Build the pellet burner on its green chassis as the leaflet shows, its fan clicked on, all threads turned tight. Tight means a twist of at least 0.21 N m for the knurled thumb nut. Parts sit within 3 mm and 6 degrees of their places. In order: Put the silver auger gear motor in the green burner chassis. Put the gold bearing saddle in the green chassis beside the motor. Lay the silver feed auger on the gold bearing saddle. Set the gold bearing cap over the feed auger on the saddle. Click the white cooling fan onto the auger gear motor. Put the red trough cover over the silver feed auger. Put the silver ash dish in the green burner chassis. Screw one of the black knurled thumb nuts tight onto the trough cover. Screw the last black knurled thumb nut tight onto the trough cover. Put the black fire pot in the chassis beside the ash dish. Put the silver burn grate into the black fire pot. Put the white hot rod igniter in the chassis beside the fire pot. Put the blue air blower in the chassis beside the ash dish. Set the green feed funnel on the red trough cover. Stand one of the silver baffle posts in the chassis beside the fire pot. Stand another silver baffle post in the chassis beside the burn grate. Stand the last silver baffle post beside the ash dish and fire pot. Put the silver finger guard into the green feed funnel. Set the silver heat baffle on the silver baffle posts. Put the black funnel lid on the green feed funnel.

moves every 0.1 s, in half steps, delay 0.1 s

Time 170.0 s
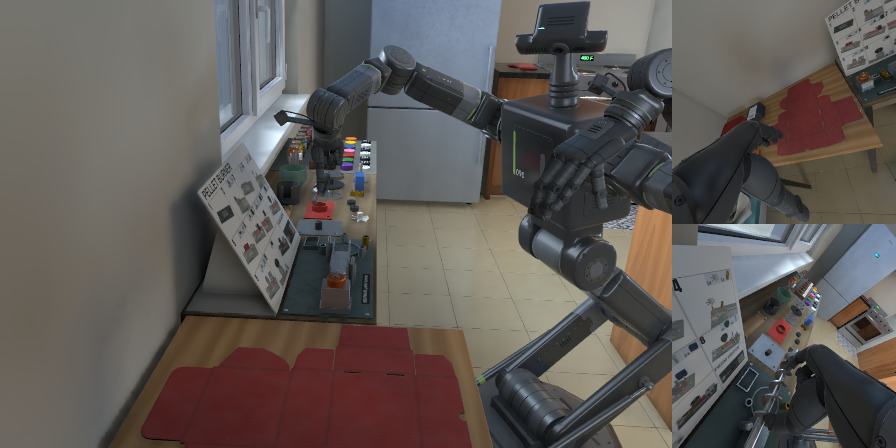C520 R497599598500600500499500600046t515506624i515589625m506545563r490543556l478542551e539537637 L596567470500600500595500530096t515512623i521394624m504394625r487393622l472396602e675571463

R540534403
R538550409500498500500t499522498i502477498
R532568425e499576439
R524584444e492596457
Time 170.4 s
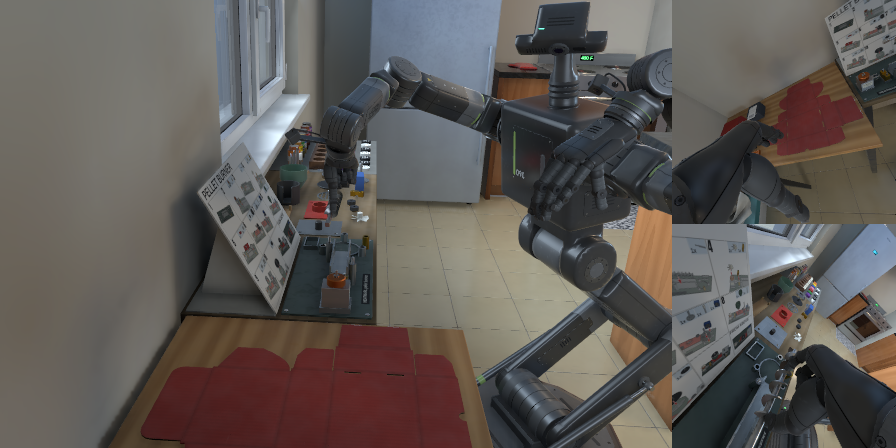C520 R505606578501600500498500600046t515506624i515589625m506545563r490543556l478542551e541543620 L596567470500600500595500530096t515512623i521394624m504394625r487393622l472396602e675571463

R516584469e490594478
R509570487e493572489
R503542497e497548497
R502518501t502522498e500522497
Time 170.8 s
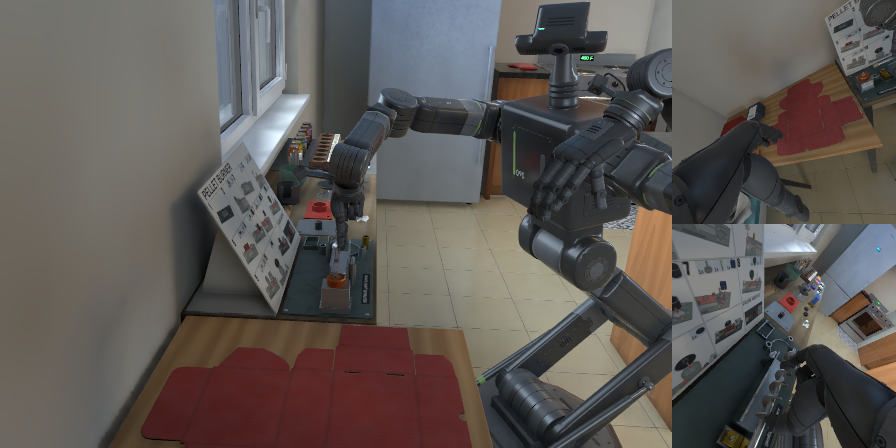C520 R509622570501600500498500600046t513506624i515588625m506545563r490543556l478542551e539561614 L596567471500600500595500530096t515512623i521394624m504394625r487393622l472396602e675571463

hold
hold
R500496503
hold
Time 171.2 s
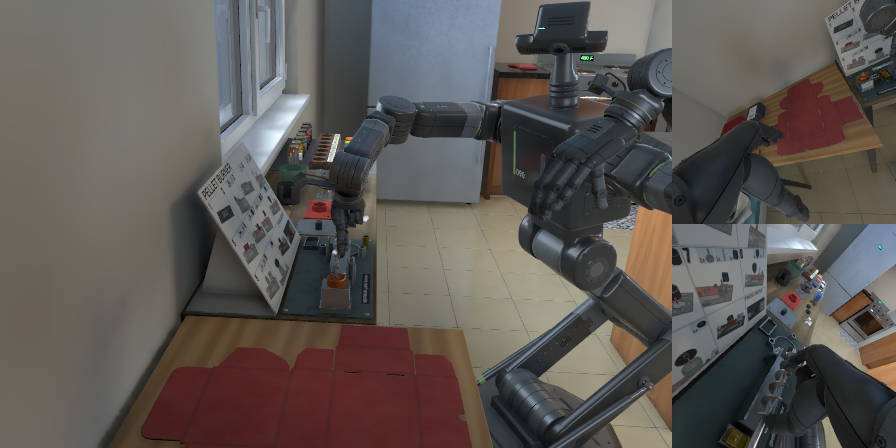C520 R509625569501600500498500600046t514505624i515588625m506545563r490543556l478542551e539563614 L597567471500600500595500530096t515512623i521394624m504394625r487393622l472396602e675571463

hold
hold
R500496506
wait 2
R502496501
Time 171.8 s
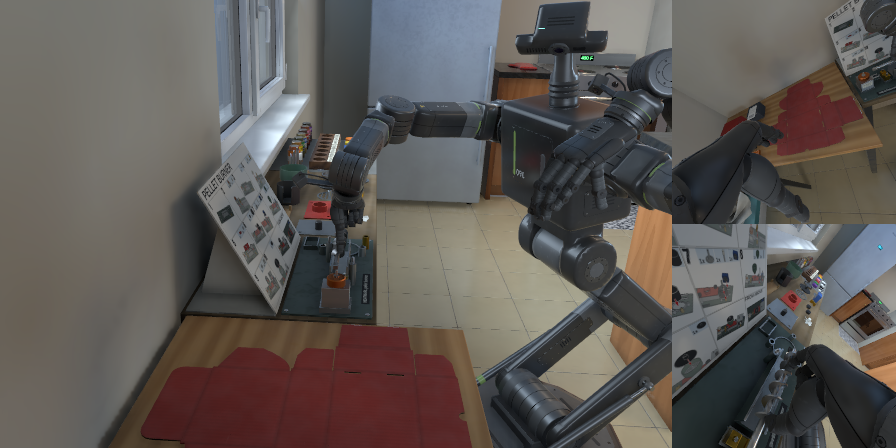C520 R509625570501600500498500600046t514505624i515588625m506545563r490543556l478542551e539563615 L596567471500600500595500530096t515512623i521394624m504394625r487393622l472396602e675571463

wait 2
R503500503497498500500
R505502504
R505506504499498502500
R504508501
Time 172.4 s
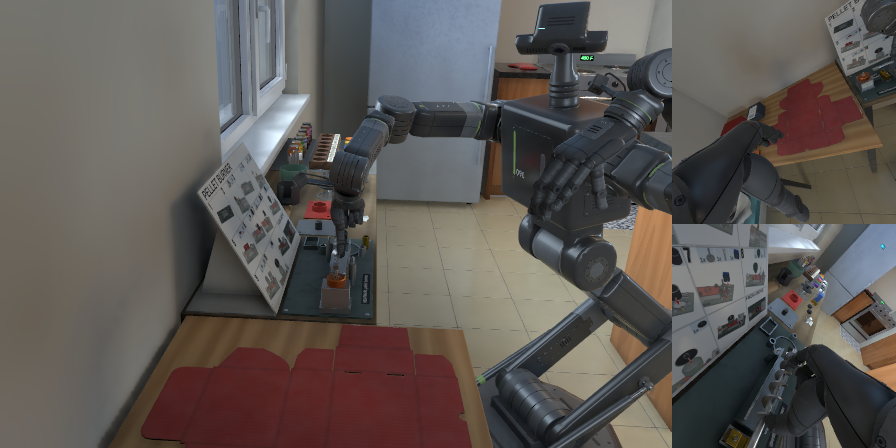C520 R509625570500600499497501600046t514505624i515588625m506545563r490543556l478542551e539563615 L596567471500600500595500530096t515512623i521394624m504394625r487393622l472396602e675571463

R503508503e498520499
R502508501t502523499
R500508503
R500508503
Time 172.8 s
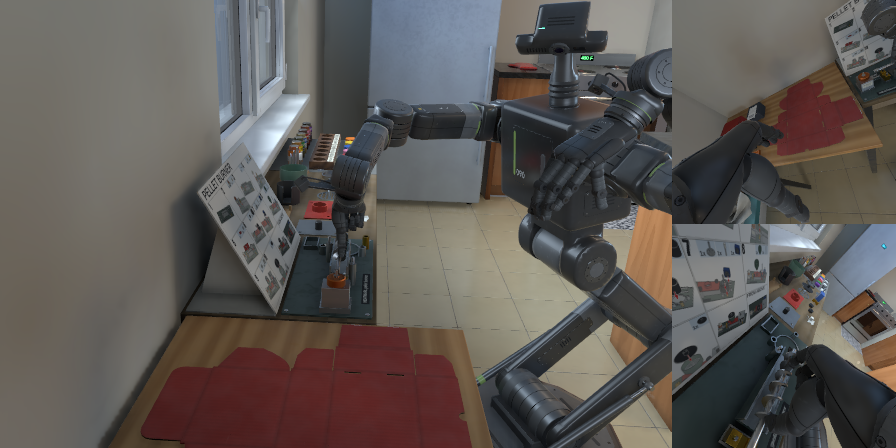C520 R509628570500600499496501600046t514505624i515588625m506545563r490543556l478542551e538566616 L596567471500600500595500530096t515512623i521394624m504394625r487393622l472396602e675571463

R503510503
R502510501
R502508501
R500508503
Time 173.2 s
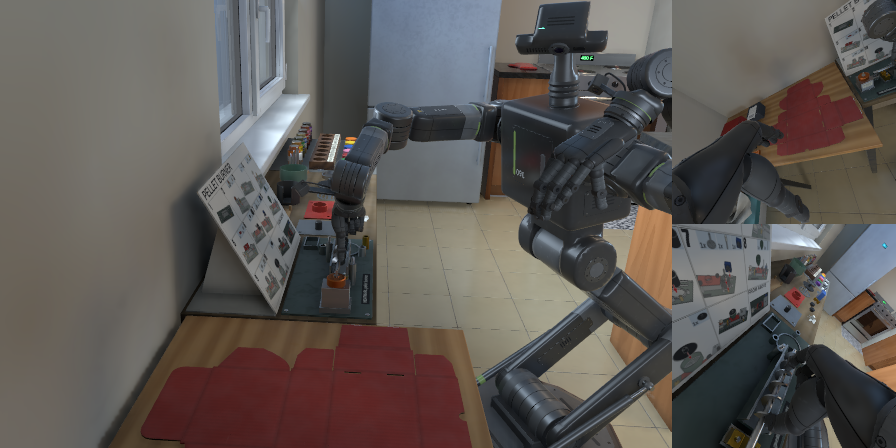C520 R509630570500600499497501600046t515505624i515588625m506545563r490543556l478542551e538568615 L596567471500600500595500530096t515512623i521394624m504394625r487393622l472396602e675571463

R503508503
R503508503
R502508501
R500508503
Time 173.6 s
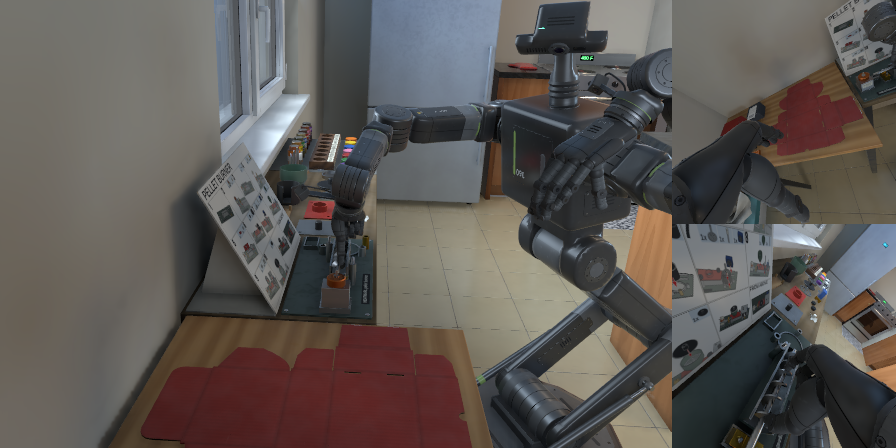C520 R509632570500600499497501600046t515505624i515588625m506545563r490543556l478542551e538569615 L596567471500600500595500530096t515512623i521394624m504394625r487393622l472396602e675571463

R500510503
R500508503e501516498
R500508503e501520498
R503508503e502518501
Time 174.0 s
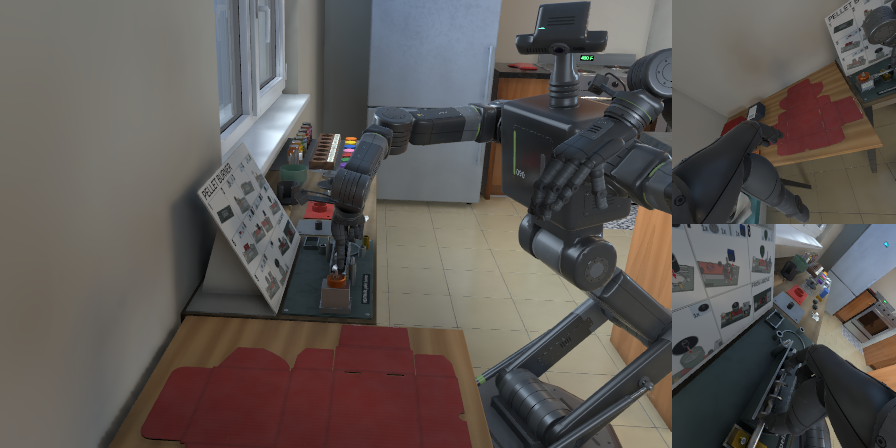C520 R509635570500600499496501600046t514505624i515588625m506545563r490543556l478542551e538571615 L596567471500600500595500530096t515512623i521394624m504394625r487393622l472396602e675571463

hold
R500496503
R500496503
hold
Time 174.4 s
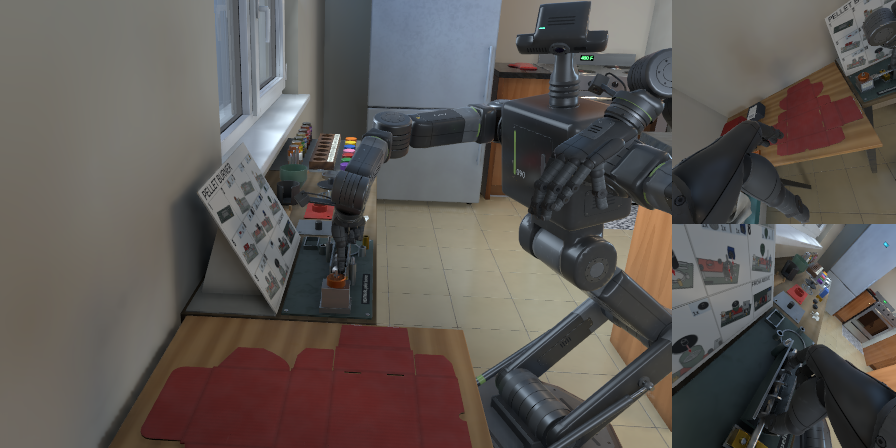C520 R509635570500600499496501600046t514505624i515588625m506545563r490543556l478542551e538573615 L597567471500600500595500530096t515512623i521394624m504394625r487393622l472396602e675571463

hold
hold
hold
R502500501t502516500i501485500
Rt500505500i500496500
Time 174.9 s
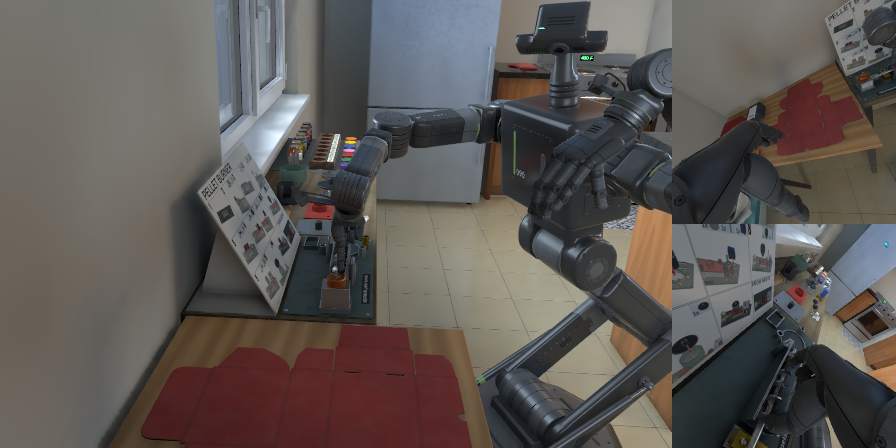C520 R509635570500600499496501600046t514505625i515588625m506545563r490543556l478542551e538573616 L596567471500600500595500530096t515512623i521394624m504394625r487393622l472396602e675571463

Rt500499500i500501500
R500496503t500499500i500501500
R500482503t500498500i500501500
R500468503t500498500i500502500e500474500
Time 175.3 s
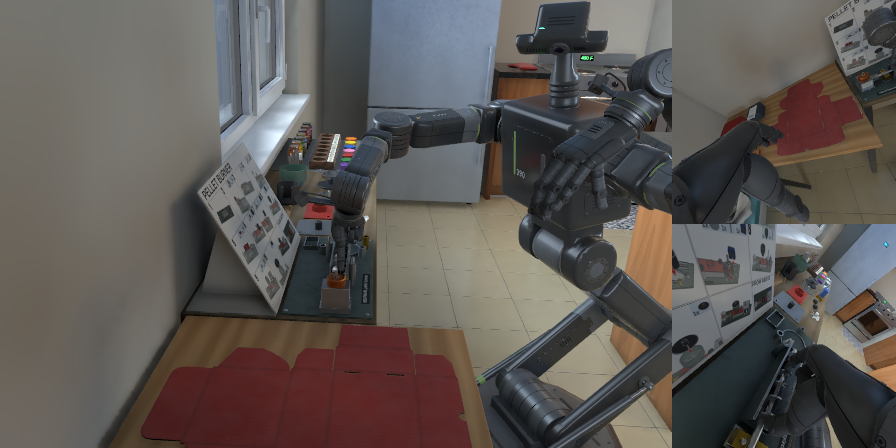C520 R509635570500600499496501600050t514503624i515590625m506545563r490543556l478542551e538573616 L596567471500600500595500530096t515512623i521394624m504394625r487393622l472396602e675571463

R502472501t500494500i500506500m500499502r500499502l500499501e502474501
Ri500506500m500499506r500498504l501498503
R503496503r500497505l501497504
Rt501499500m500500506r500499506l501499505
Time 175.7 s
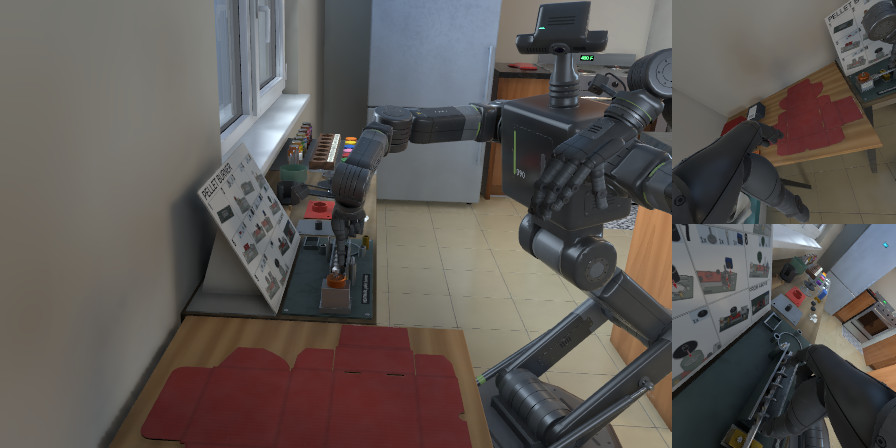C520 R509631570500600499496501600058t514497624i515596625m506544567r490541559l478540553e538569616 L597567471500600500595500530096t515512623i521394624m504394625r487393622l472396602e675571463

Rm500500506
R501486511498498499500t500505500i500493500m500500505r500500505l500500504e496484507
R502466525498494499500t500511500i500488500e491458523
R503458555498490499500t500511500i500488500e486428551
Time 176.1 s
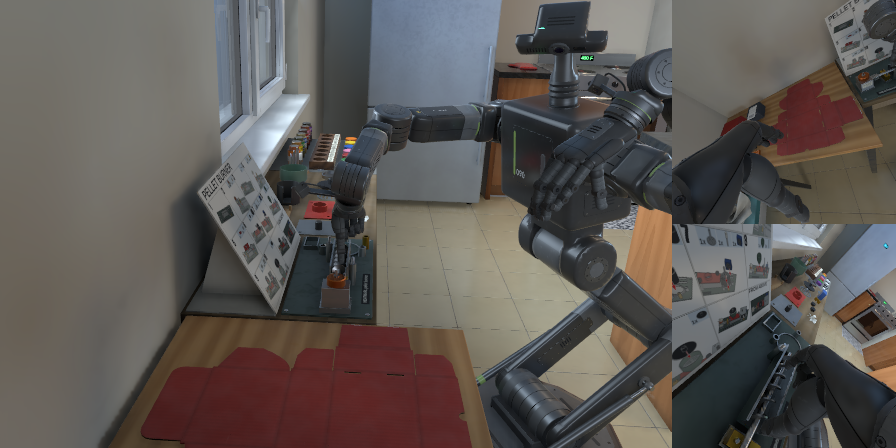C520 R509630571500600499496501600053t515500625i515592625m506544574r490540565l479539559e538568616 L596567470500600500595500530096t515512623i521394624m504394625r487393622l472396602e675571463

R507468590500486497500t500510500i500495500e484418584
R510482621501480496500t500504500i500496500e483430612
R511494638502476494500t500503500e492438624
R512498644502472494500i500496500r500500499e501448632
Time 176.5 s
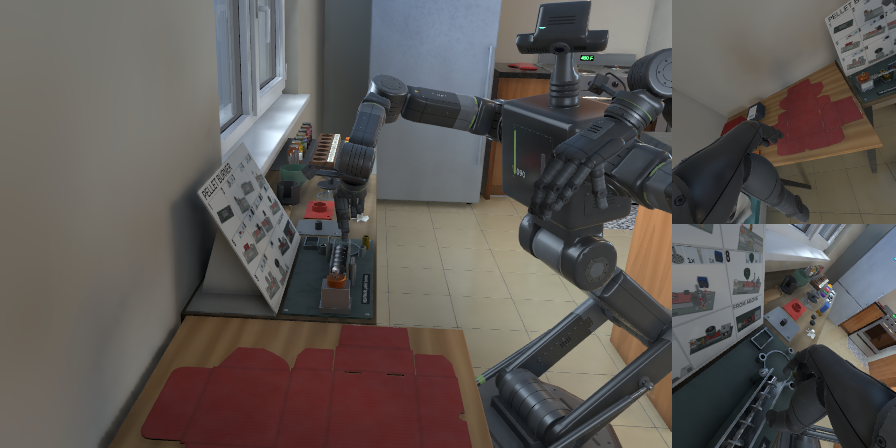C520 R511625589502600499484501599038t515510625i515583625m506544574r490540566l478539560e535554632 L597567471500600500595500530096t515512623i521394624m504394625r487393622l472396602e675570463

R513498645504468493500t501509499i501490499m500500498r500500498l501501498e509462634
R513500645504466493500t500500499i500499500m500499500r500499500l501500500e517480641
R513498642504466493500t500499500i500503500m500500501r500500501
R512500644504464493500l500500501
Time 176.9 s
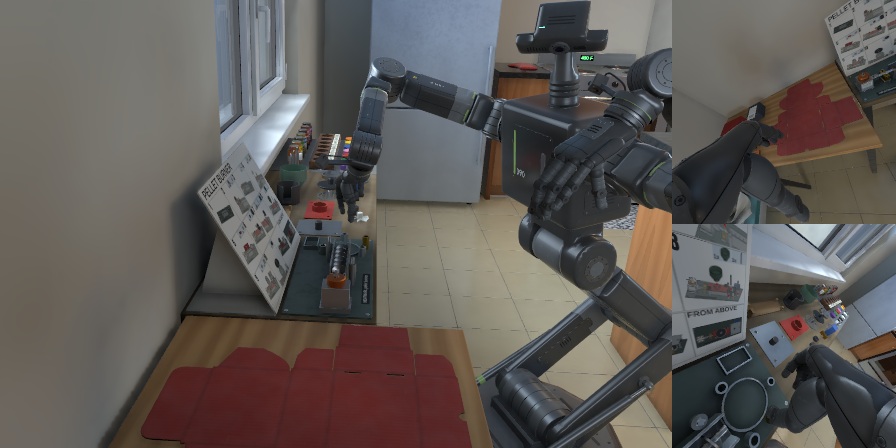C520 R513625618506600501463501593031t515514624i515578625m506543574r490540565l479539559e536546659 L596567471500600500595500530096t515512623i521394624m504394625r487393622l472396602e675571463

R510498642504462493500
R510498642505462494500
R513500642505462494500e584534642
R513500639505462494500e601562644
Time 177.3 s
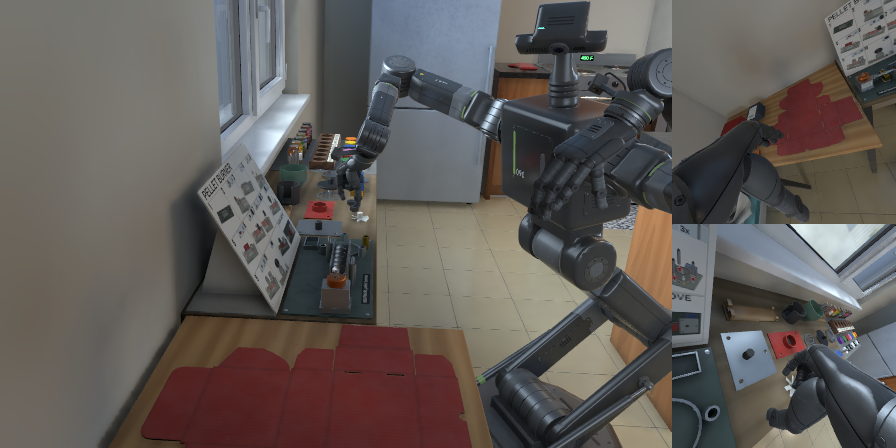C520 R515625646510599506441501581035t515512624i515581625m506544575r490540566l479539560e547547688 L597567471500600500595500530096t515512623i521394624m504394625r487393622l472396602e675571463

R513500642507462495500e621586642
R512500644507462495500e640592622
R513500645508462496500
R512500644508464496500
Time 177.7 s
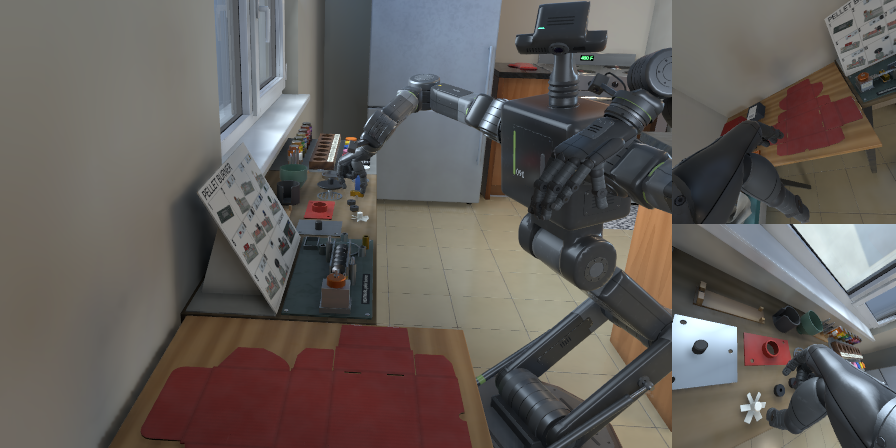C520 R518625674511599512422501562035t515512624i515581625m506544575r490540566l479539560e570562716 L597566471500600500595500530096t515512623i521394624m504394625r487393622l472396602e675571463

R513500642508466496500
R513506642508468496500
R513512642507470498500
R512528631507474498500
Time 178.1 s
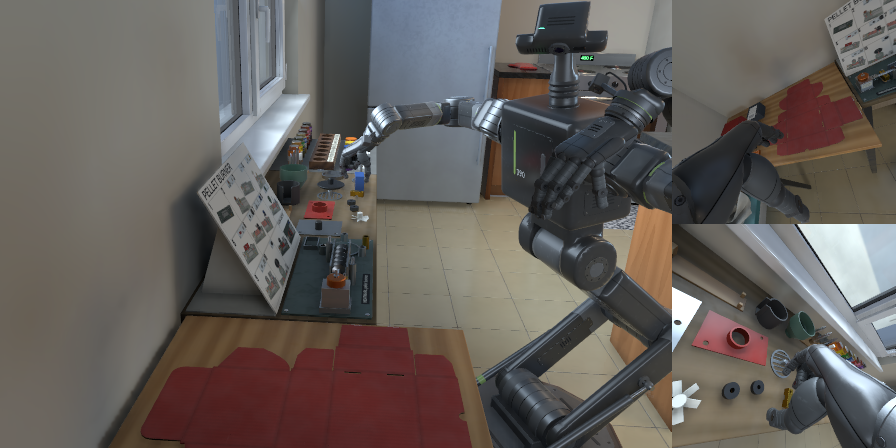C520 R520625702510598519410501543035t515512624i515581625m506544575r490540566l479539560e600578727 L597566471500600500595500530096t515512623i521394624m504394625r487393622l472396602e675571463

R509550613506476500500e581532498
R506564579506482500500e551522496
R502566547503486500500e527514496
R500550516
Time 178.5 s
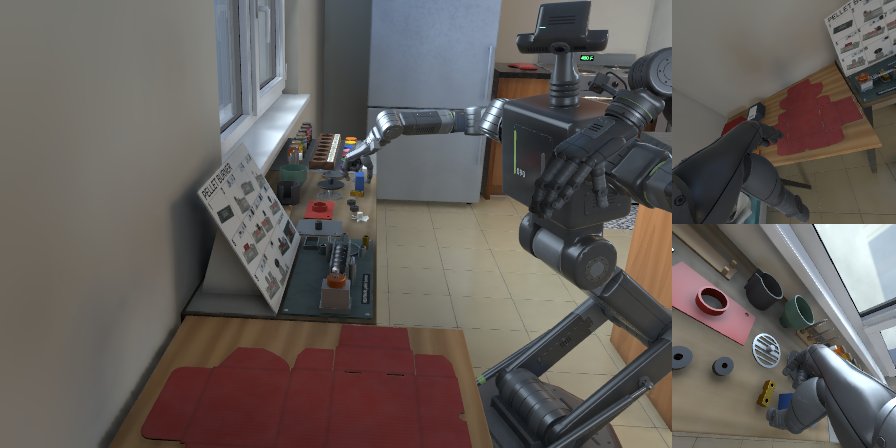C520 R522637723507597524404500529035t515512624i515581625m506544575r490540566l479539560e618585727 L597566471500600500595500530096t515512623i521394624m504394625r487393622l472396602e675571463

R499526502
hold
hold
hold
hold
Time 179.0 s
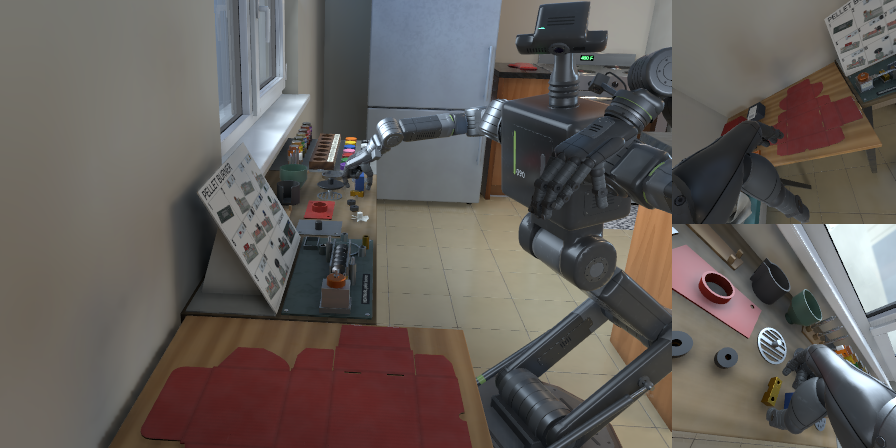C520 R522640724507597524404500528035t515512624i515581625m506544575r490540566l479539560e618585727 L597566471500600500595500530096t515512623i521394624m504394625r487393622l472396602e675571463

R497500497
R495500496
hold
hold
hold
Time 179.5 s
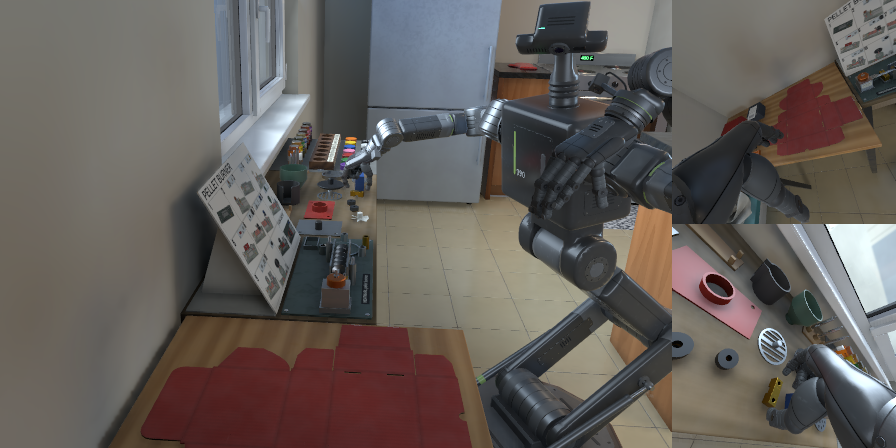C520 R522640723507597524404500528035t515512624i515581625m506544575r490540566l479539560e617585727 L597566471500600500595500530096t515512623i521394624m504394625r487393622l472396602e675571463

R497508503503498500500
R498516509
R498524509501498498500
R499522507
R497514503
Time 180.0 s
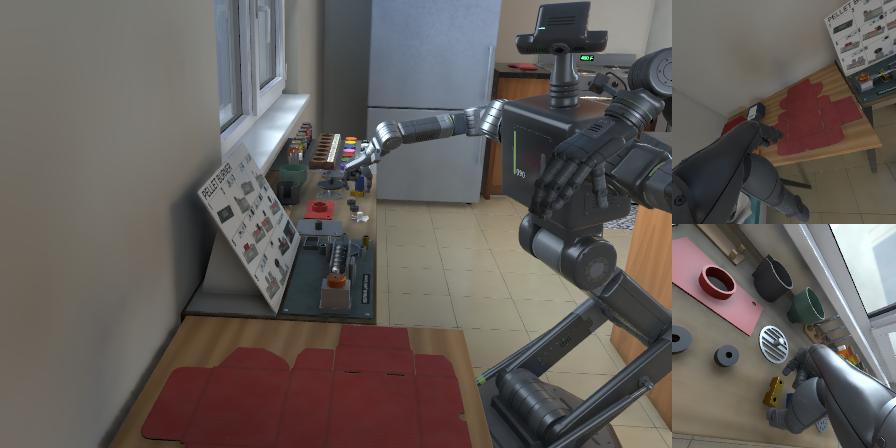C520 R522644725507597525404500526035t515512624i515581625m506544575r490540566l479539560e617585727 L597566471500600500595500530096t515512623i521394624m504394625r487393622l472396602e675571463

R499506502
R498500499
hold
hold
R498500499t500506500i500495500
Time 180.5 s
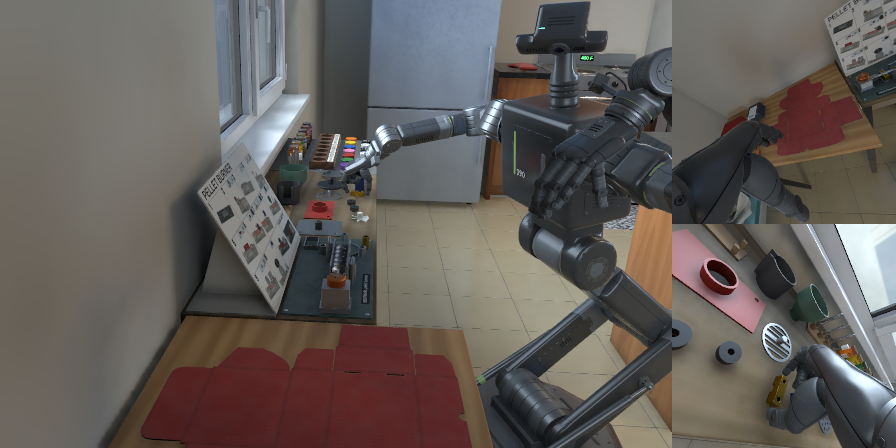C520 R522645725507597525404500526035t515512624i515581625m506544575r490540566l479539560e617584727 L597566471500600500595500530096t515512623i521394624m504394625r487393622l472396602e675571463

hold
Rt500506500i500495500
R498500499t500504500i500496500
Rt500504500i500496500
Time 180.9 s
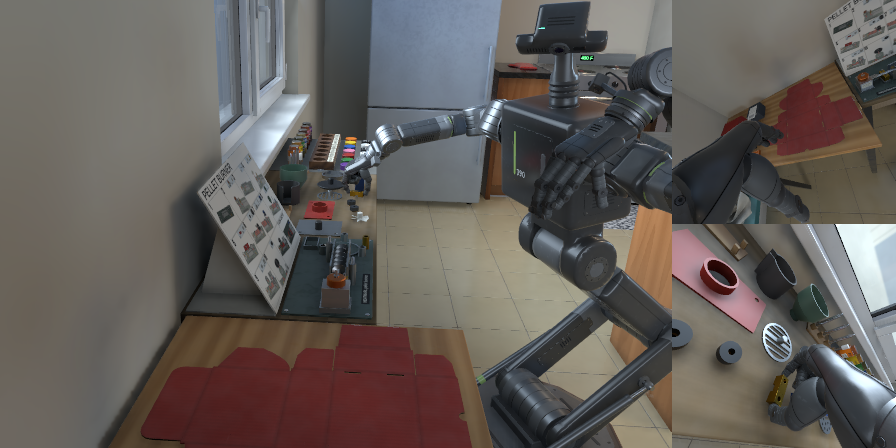C520 R522645725507597525404500526026t515519625i515575625m506544575r490540566l479539560e617584727 L597566471500600500595500530096t515512623i521394624m504394625r487393622l472396602e675571463

Rt500502500i500497500
Rt501510498i501490498m500500497r500500498l500500498
Rt501517496i502483496r500500497
Rt501519496i502481496m500500497r500500497l501500497
Rt501520496i502480496m500500497r500500497
Rm500500497r500500497l501501498
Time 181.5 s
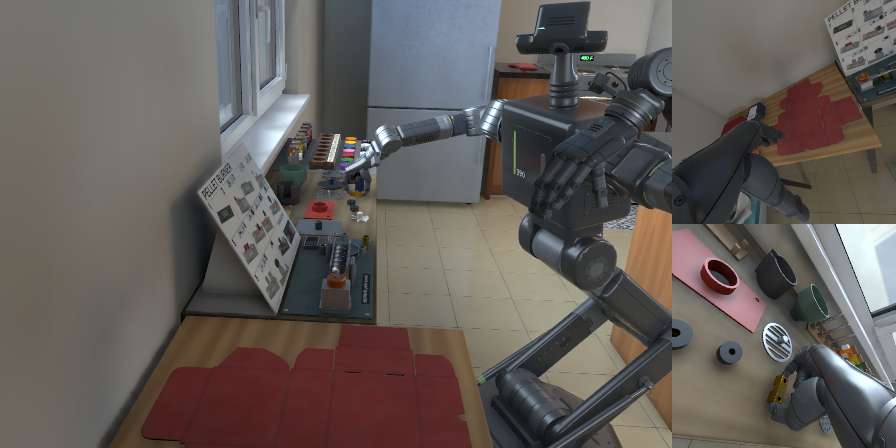C520 R522645725507597525404500526023t515520624i515573625m506544571r490540563l479539557e617584727 L597566471500600500595500530096t515512623i521394624m504394625r487393622l472396602e675571463

Rm500500497r500500497l500500498
Rm500500497r500500497l500500498
R497494500
R498476499m500500497r500501497l500501498
